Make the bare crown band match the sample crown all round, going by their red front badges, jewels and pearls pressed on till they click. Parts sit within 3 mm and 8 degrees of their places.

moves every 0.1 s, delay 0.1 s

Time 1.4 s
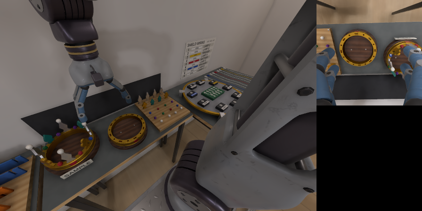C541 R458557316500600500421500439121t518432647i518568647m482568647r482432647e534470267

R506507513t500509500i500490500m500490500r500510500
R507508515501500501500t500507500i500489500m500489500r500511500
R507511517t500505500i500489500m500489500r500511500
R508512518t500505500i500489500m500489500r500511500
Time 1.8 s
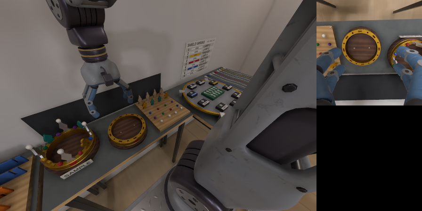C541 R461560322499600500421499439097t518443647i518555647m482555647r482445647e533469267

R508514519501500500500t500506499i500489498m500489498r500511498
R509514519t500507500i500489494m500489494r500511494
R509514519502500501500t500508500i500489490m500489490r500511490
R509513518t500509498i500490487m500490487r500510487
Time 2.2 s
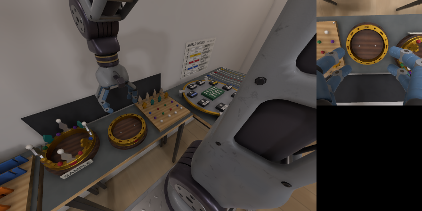C541 R464566330499600501421499439075t518450647i518541644m482541644r482459644e529469269

R508514518t500509494i500490489m500490489r500510489
R508515519501500500500t500509491i500490493m500490493r500510493
R509514518t500509488i500489497m500489497r500510497
R509514518501500501500t500509489i500490499m500490499r500510499
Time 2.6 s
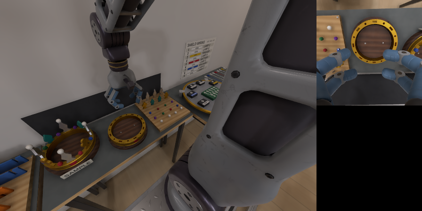C541 R468572338498600502421500439051t518462640i518529631m482529631r482471631e526469272

R508514519502500501500t500509493i500495500m500495500r500505500
R508514518t500508497i500495500m500495500r500505500
R508514518t500507499r500503500
R509514519501500500500t500506500r500503500
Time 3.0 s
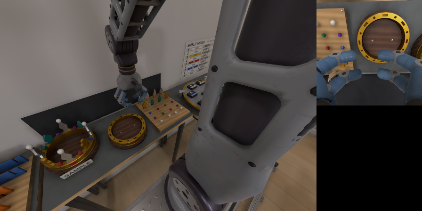C541 R471578346497600504421500439032t518473631i518521631m482521631r482479631e522469277

R509514519t500506500
R509514518501500501500t500505500
R508515518t500501499i500498499m500498499r500502499
R508514518502500500500t500502498i500494497m500494497r500506497
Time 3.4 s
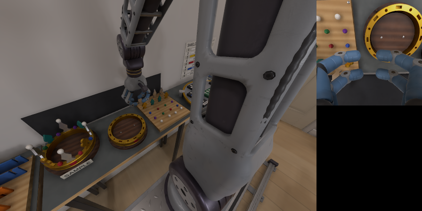C541 R475584354496600505421499439023t518480631i518519631m482519631r482481631e519470283

R508514518502500500500t500499500i500499500m500499500r500501500
R509514518t500502501i500501501m500501501r500499501
R509515519501500501500
R508515518
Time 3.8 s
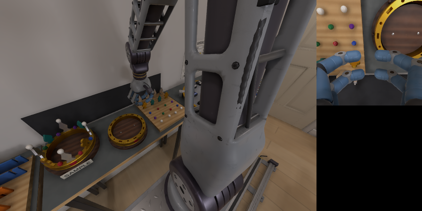C541 R479590362495600506421500439021t518480630i518517630m482517630r482483630e516471291

R508515518i500501500m500501500r500499500
R507515517501500500500
R507514516
R506513514501500501500
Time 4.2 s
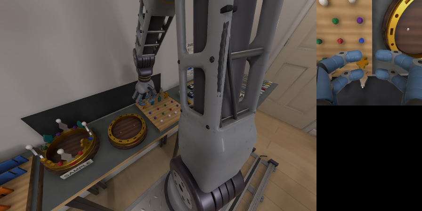C541 R482597370494600507421500439021t518482631i518518631m482518631r482482631e514474299

R506512512
R505510508501500500500
R503509506
R501507503
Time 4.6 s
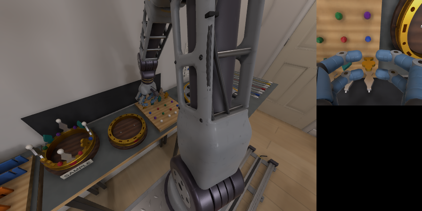C541 R484602374494599508421500439021t518482631i518518631m482518631r482482631e513476305

R500504502
hold
hold
hold
R500506499
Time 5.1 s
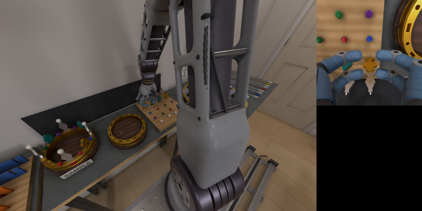C541 R484603375494599508421500439021t518482631i518518631m482518631r482482631e513476307

R500514499
R500522499
R500527499
R500529500
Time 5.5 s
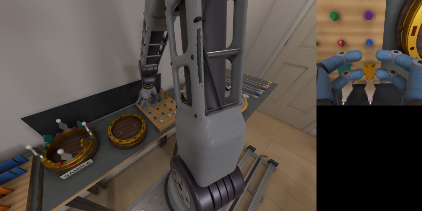C541 R484610375494599508421500439021t518482631i518518631m482518631r482482631e511478310

R500527500
R500520499
R500513499
R500507500
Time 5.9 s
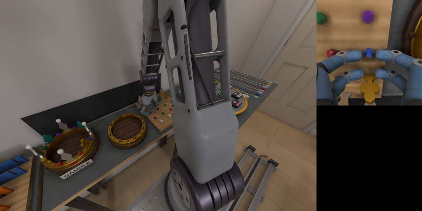C541 R484620375494599508421500439021t518482631i518518631m482518631r482482631e508482318

hold
hold
Rt500502500i500498500m500498500r500502500
Rt500505500i500495500m500495500r500505500
R500499500
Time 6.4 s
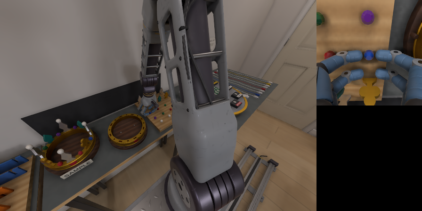C541 R484622375494599508421500439019t518483631i518518630m482518630r482482630e508483319

Rt500504500i500495500m500495500r500505500
Rt500498500i500501500m500495500r500505500
Rm500495500r500505500
Ri500501499m500495500r500505500
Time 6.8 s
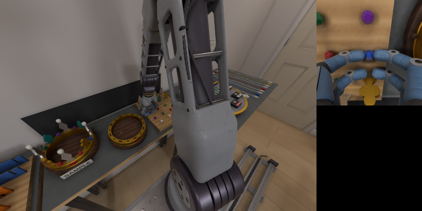C541 R484621375494599508421500439015t518485631i518515631m482512631r482488631e508483319

Rm500495500r500505500
Rm500495500r500505500
Rt500503499i500497499m500498499r500502499
Rt500506497i500493497m500495496r500505496
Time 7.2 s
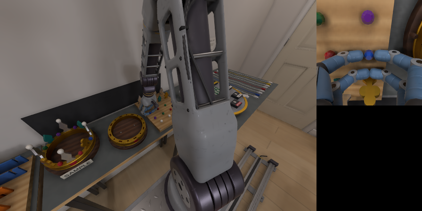C541 R484621375494599508421500439016t518484631i518516630m482507631r482493631e508483319

Rt500504500i500498500m500497499r500503499
Rt500501500m500498499r500502499
Rt500503499i500496498m500494498r500506498
Rt500506496i500491495m500490494r500510494
